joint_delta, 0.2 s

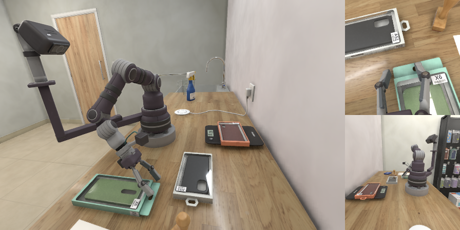R joints 49 64 -22 88 -61 18 105, 254 -166 937, 49 34 -80, 66 -75 8, 49. Camera 573 -304 1260, -77 53 -35, 59 81 -7

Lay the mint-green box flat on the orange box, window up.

R502514503493504494496500
